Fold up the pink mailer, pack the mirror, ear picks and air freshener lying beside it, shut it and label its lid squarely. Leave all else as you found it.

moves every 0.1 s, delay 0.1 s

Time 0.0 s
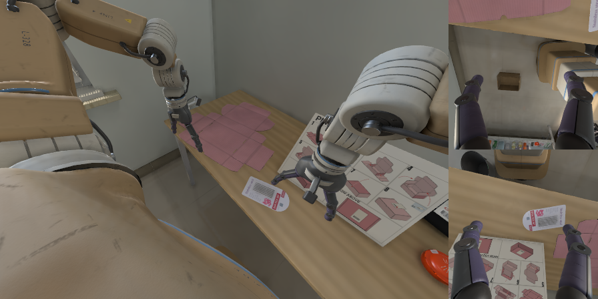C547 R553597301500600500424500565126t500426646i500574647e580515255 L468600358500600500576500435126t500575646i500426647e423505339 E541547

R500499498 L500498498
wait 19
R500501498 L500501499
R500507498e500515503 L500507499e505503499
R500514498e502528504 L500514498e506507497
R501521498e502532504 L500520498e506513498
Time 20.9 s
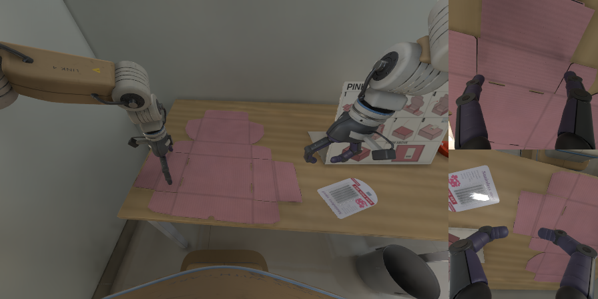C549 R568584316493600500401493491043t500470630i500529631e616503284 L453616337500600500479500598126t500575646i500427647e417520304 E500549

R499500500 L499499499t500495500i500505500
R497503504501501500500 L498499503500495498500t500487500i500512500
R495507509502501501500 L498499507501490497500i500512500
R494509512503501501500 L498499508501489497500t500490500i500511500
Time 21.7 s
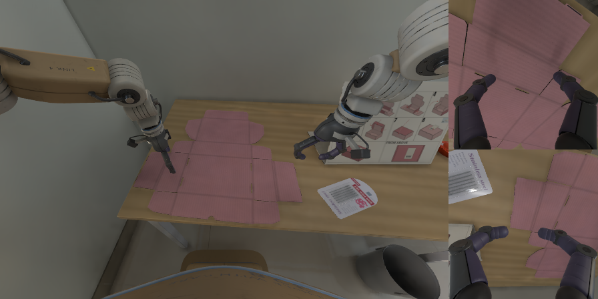C549 R565590323491599504401491494043t500470630i500529631e614506288 L452616342506600502458500591092t500557646i500448647e415522304 E500549

R494509512503501500500 L498499508502488497500t500493500i500511493
R494509512503502501500 L498499508502488497500t500492500i500512487
R494508512503502501500 L498498508501489497500t500492498i500512486
R495509511503501501500 L498498508501489497500t500492495i500509490
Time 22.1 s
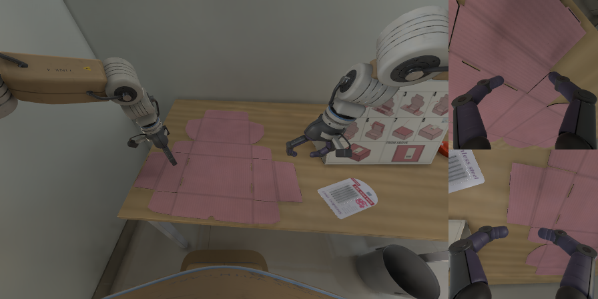C549 R563594330490599508401491496043t500470630i500529631e611509291 L452616346509599506442501582067t500548646i500464637e413524304 E500549

R495509511504501501500 L498499508501489497500t500492492i500504496
R494509512503502501500 L498499508501488497500t500491489i500502499
R494508512503502501500 L498498508502488497500t500486491i500504499
R494508511503501501500 L498498509502489497500t500482496i500519492
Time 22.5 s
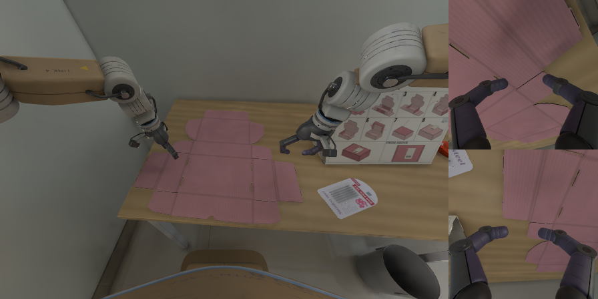C549 R560600336489599513401489498043t500470630i500529631e608513295 L451616351513599510427503569046t500534635i500471631e411526303 E500549

R495508511503502501500 L498499508501489497500t500501500i500500501
R495509512503502501500 L498499507501489497500t500504497i500495502
R494509512503501501500 L498498508501488497500t500505496
R495508511503501500500 L498498508501488497500
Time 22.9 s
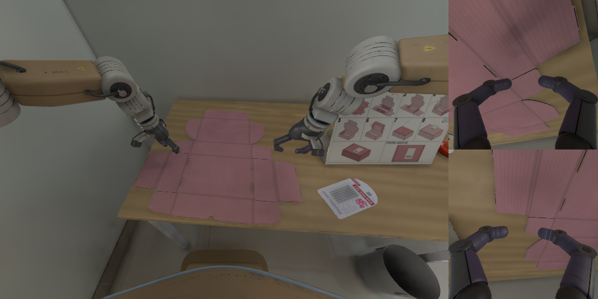C549 R558604342488598517401488500043t500470630i500529631e606516298 L450616355515598513417506555042t500531631i500472631e410528303 E500549

R495508512503502500500e491504506 L498498508502489497500t500498499
R494509512503502501500 L498499508502489497500
R494508512504501501500 L498499508501488497500t500499500
R495509511503501501500 L499499508501488497500
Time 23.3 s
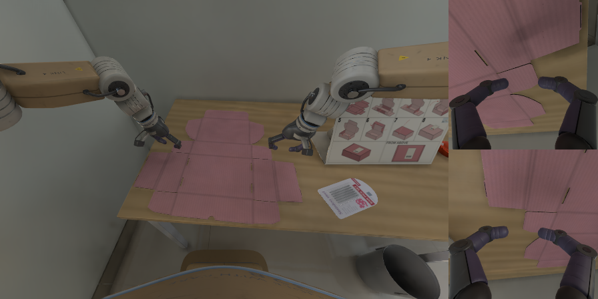C549 R555608348488597522401487501043t500470630i500529631e602518300 L449615360517597518408509539042t500530630i500471631e409530303 E500549

R495509512503502501500 L499498508502489497500
R495508512503502501500 L498498508502489497500
R494508511503501501500 L498498508501488497500
R495509512503501501500 L499498508501488497500
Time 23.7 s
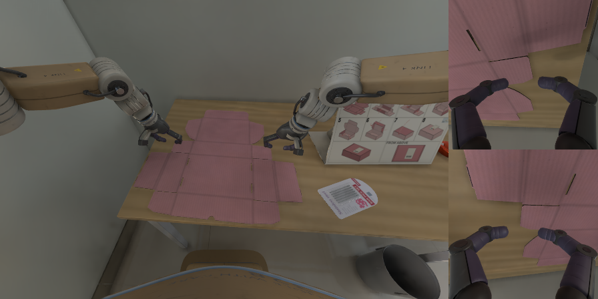C549 R553612353487596525401486503043t500470630i500529631e600521302 L449615363518596522404512525042t500529630i500471631e408531303 E500549

R495508511503502501500 L499499507501490497500
R497504506 L499499503501494498500
L500498500
hold
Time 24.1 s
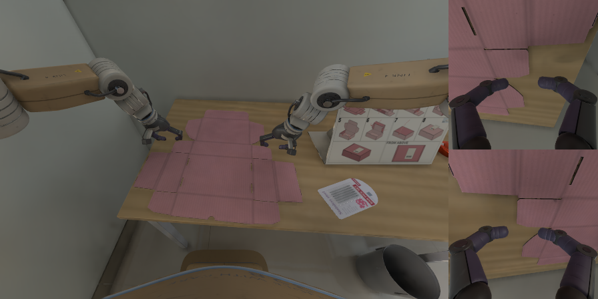C549 R551615357487595528401485504043t500470630i500529631e598525304 L448615366518595526402515513042t500529630i500471631e408533303 E500549

hold
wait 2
L501499498
L501499497
hold
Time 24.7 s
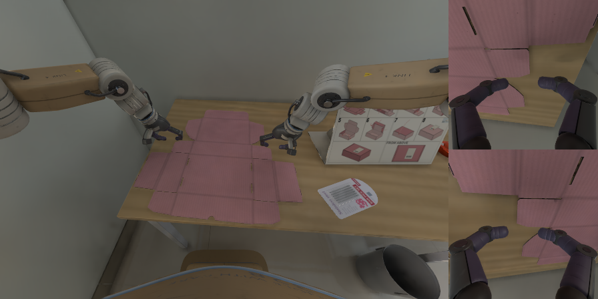C549 R551615357487595528401485504043t500470630i500529631e598525304 L449615366518595526402515513042t500529630i500471631e408533303 E500549

hold
hold
R498509499 L502508498
R495518498 L504518498
R495520498 L505521499
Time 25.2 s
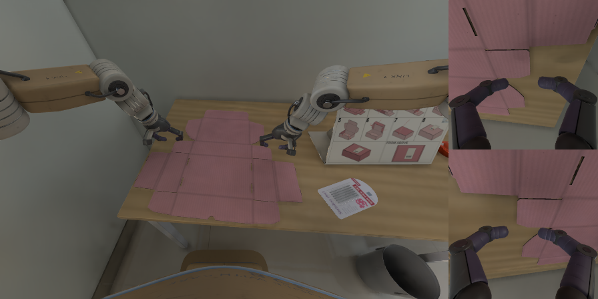C549 R551618357487595528401485505043t500470630i500529631e597527305 L449618366518595525402515513042t500529630i500471631e409535304 E500549

R495518499 L505519498
R496514499 L504513498
R497510499 L504509498
R495504499 L505504498
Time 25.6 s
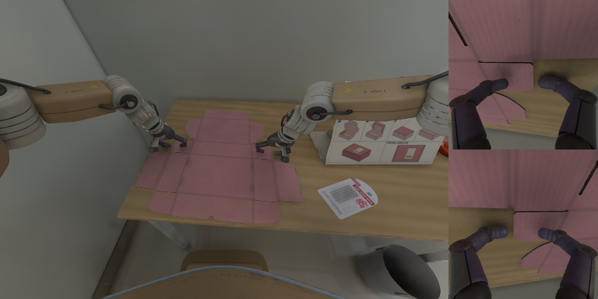C549 R549626357487595528401485504043t500470630i500529631e594532306 L451626366518595526402515513042t500529630i500471631e411540304 E500549

R492502499 L508502497
R491502500 L509502497
R491501499e491499503 L509502497
R492501499e492499502 L507501498
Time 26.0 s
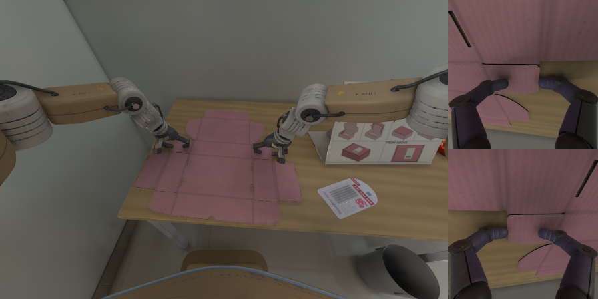C549 R547626358488595528401486505043t500470629i500529631e592533307 L453626366517595526402514513043t500530629i500471631e412540305 E500549

R495501499t500503501e496502501 L506501498e505499501
R496497499t500505501 L505497498t500496501
R496492499t500506501 L505492498t500495501
R495487499t500507500 L505487498500500498500t500493500
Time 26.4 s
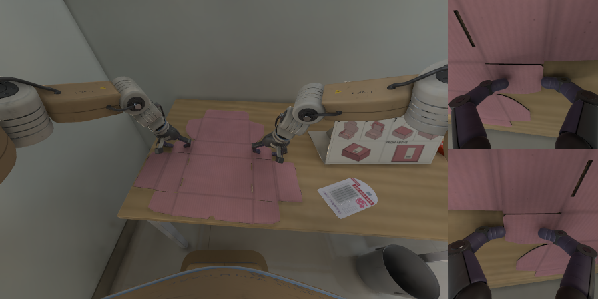C549 R546626358488595528401486505047t500466631i500529631e591531307 L454626366517595526402514513047t500534631i500471631e414538306 E500549

R494482498501499503500t500509499 L505483497500501497500t500492499
R491478498501498505500t500510498 L508478496500502495500t500490498
R489477499501498507500t500511497 L512476497500502493500t500489497
R490484499t500512496 L511484497t500488496
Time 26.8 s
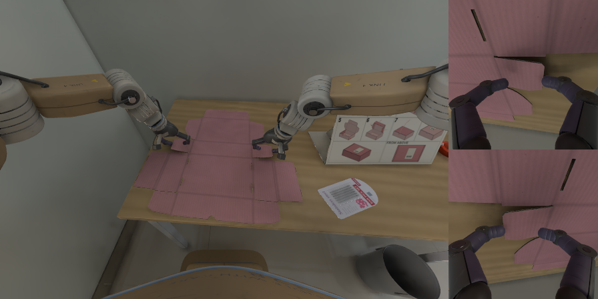C549 R544619357485595529402483504048t500465633i500529631e593528306 L455619365520595526402517514048t500536633i500471631e411535304 E500549

R492494499t500513495 Lt500487495
Rt500513495 L506500498499501498500t500487495
Lt500487496
Rt500512497 L507501497t500488497
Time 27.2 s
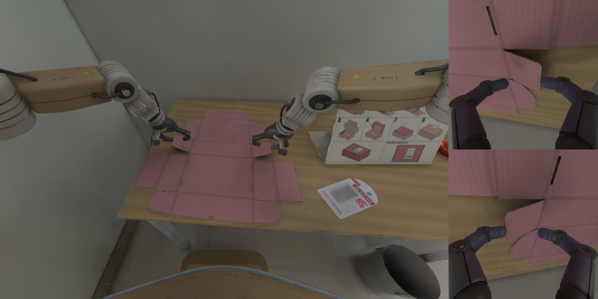C549 R543616358482594529402480503045t500468630i500529631e594526305 L456615366523594526403520514045t500532630i500471631e410533304 E500549

R493500498t500512497
Rt500512498 Lt500488498
hold
hold
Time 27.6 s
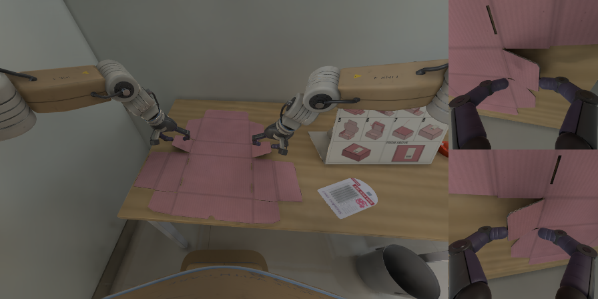C549 R544615358482594529402480503042t500471628i500529631e595526305 L456615366524594525403520514043t500530628i500471631e410533304 E500549

Rt500510500 Lt500489500
hold
R490499498500499503500 L509500496499501498500
R483489499500498507500t500510500 L517490496499502493500t500490500
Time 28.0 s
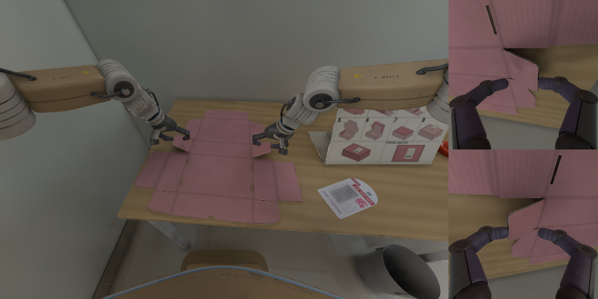C549 R544615358482594529402480503042t500471629i500529631e595526305 L456615366524594525403520514042t500529629i500471631e410533304 E500549

R475481500501497512500t500510500 L525482495499503489500t500490500
R469481500501496514500 L531482494498504487500t500491501
R467487500501496514500t500504503 L533488493498505486500t500497503
R466495500501496514500t500498505 L533496493498504485500t500503505
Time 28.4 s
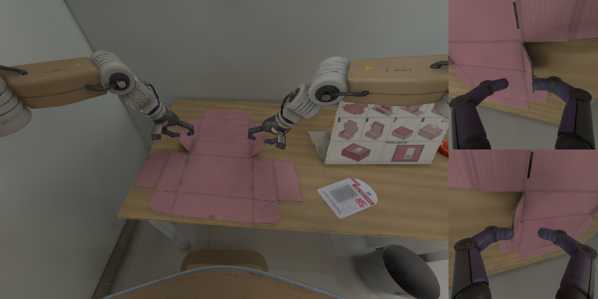C549 R534607359466590529406465498032t500481626i500529631e597526305 L466607365538590522408534518031t500518626i500471631e409533304 E500549

R466503500501496514500t500494505 L533503493498503486500t500507505
R469511501501496513500t500491505e496522505 L532509495499503487500t500508504
R471514500502497513500t500493502e495523505 L529514495500504487500t500507502
R477518499502497511500t500493501 L523518495500503489500t500506501
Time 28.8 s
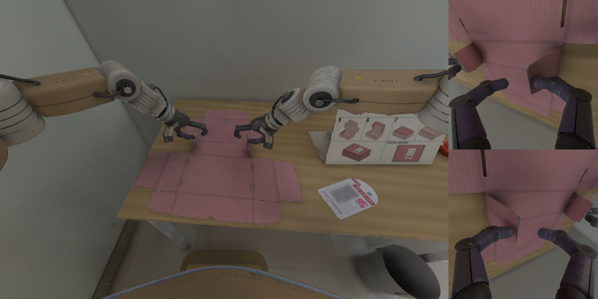C549 R521608359450582527414450493036t500477631i500529631e596532305 L479608363554582518416550521037t500524631i500471631e411538304 E500549

R482520499502497510500t500495500 L518520496499502491500t500505500
R487520500501498509500t500496500 L514520497499502492500t500504499
R491518500501499507500t500497499 L509517497500502493500
R495509499 L505509498t500501499
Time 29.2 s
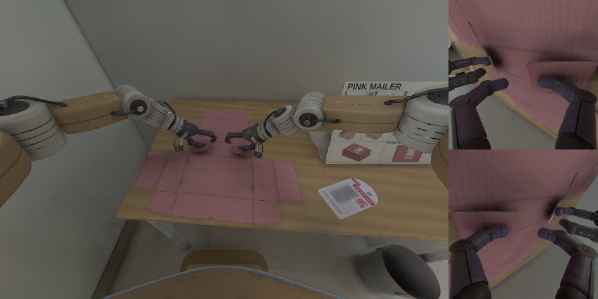C549 R512617359438574526422438489043t500470632i500529631e595543306 L488617362566574515425562524043t500530632i500471631e413548305 E500549

R497502497500500500500 L502502497500500500500t500501500
R498483495498501495500 L501483495499498505500
R501462491497503490500 L497462491499497510500
R510452482496504486500t500501500 L488452483499496514500e495455500
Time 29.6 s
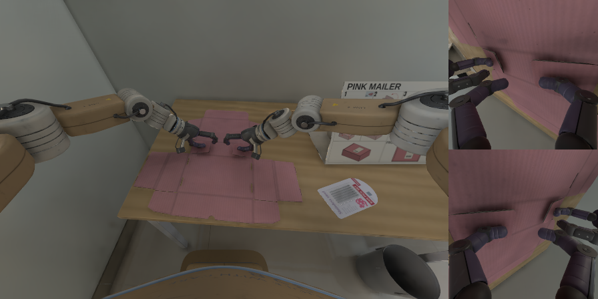C549 R511613359441576527420441490045t500468631i500529631e593536306 L488613361563576516422559523044t500531630i500471631e412543304 E500549

R518458470493503485500 L478459474496497516500t500499500
R527476460489502487500t500502500e504467493 L466477466491498515500
R534492453486502490500e513479491 L458492460488498513500
R537499449485502490500e518485490 L454499456487498512500t500499500
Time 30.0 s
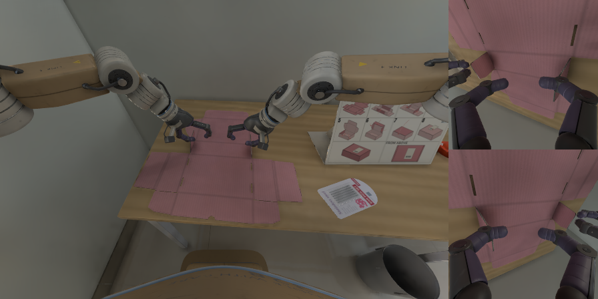C549 R520600345458589519409457500043t500470631i500529631e596522304 L477600349544589512411542516043t500531630i500471631e406529302 E500549

R536502448486501490500e517490491 L455502456488499511500
R532507449488501491500e515495492 L460508456490500511500
R528513450491501491500e513498494 L464514456492500510500
R525519451493500491500 L467519457494500510500e481498489
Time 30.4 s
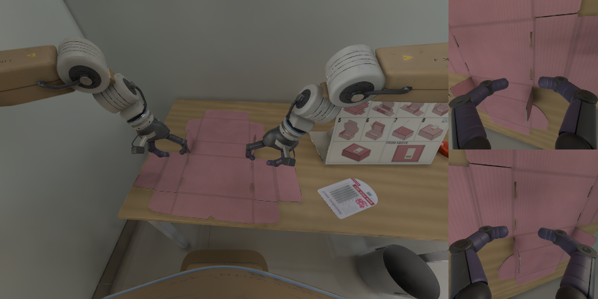C549 R535603323470595503405470508043t500470631i500529631e604519300 L459603330530595498405530509043t500530630i500471631e396528296 E500549

R521521453494499492500 L470522457496500509500e484498489
R521523452495500492500 L472523457497501508500
R518520457496500493500 L476520461497501507500
R511512475 L485512476498500505500
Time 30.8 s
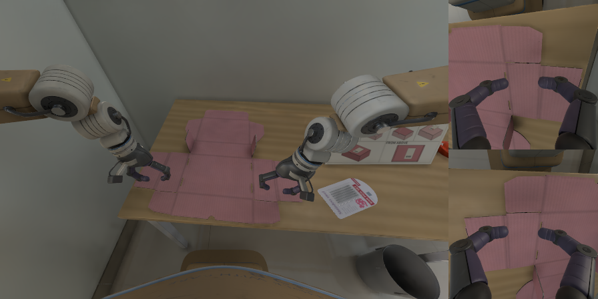C549 R544613303481598496402482510043t500470631i500529631e606523300 L446613312518598494402519508043t500530630i500471631e388529291 E500549

R504503492
R501499499499500499500
R500499499
hold
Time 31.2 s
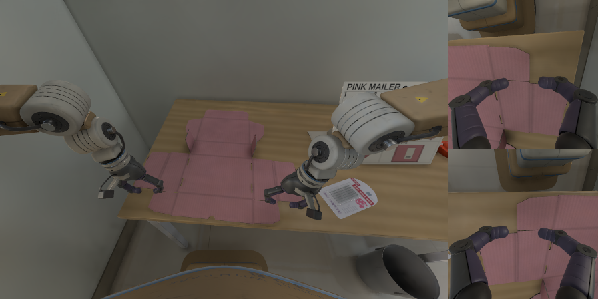C549 R546615299484599495402485510043t500470631i500529631e606523300 L443615308515599492402516508043t500530630i500471631e387530291 E500549

hold
R500500499 L501500499
R498509499 L503509499
R496518499 L504518498
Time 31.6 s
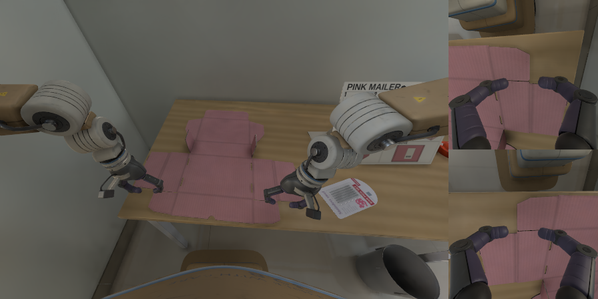C549 R546615299484599494402485510043t500470631i500529631e606523300 L443616308515599492402516508043t500530630i500471631e388530291 E500549

R496520500 L505520498
R496519500 L505518498500500500500
R497514499 L504514498
R497510499 L504510499
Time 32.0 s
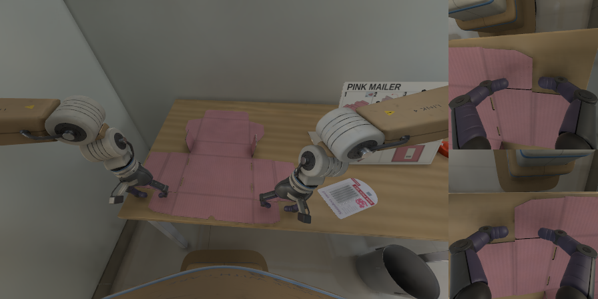C549 R544624299484599494402485510043t500470631i500529631e603530303 L445624308515599492402516508043t500530630i500471631e390535293 E500549

R495505500 L506504498
R492501499 L508501498
R490500500 L510501498
R491500500 L510500498
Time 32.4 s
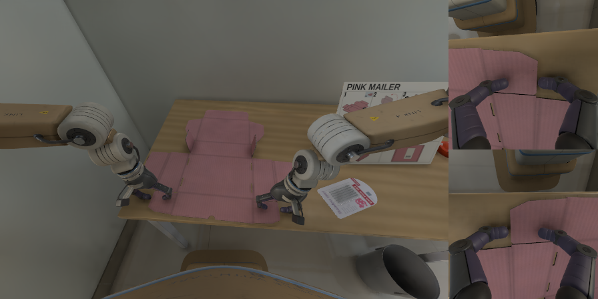C549 R542627300485599494402485510043t500470629i500529631e600532305 L447627308514599492401515507042t500530629i500471631e392537295 E500549

R493500500
Rt500503501 L505500499
R497496499t500505501 L504497499t500495501
R497491499t500507500 L504492499t500494501
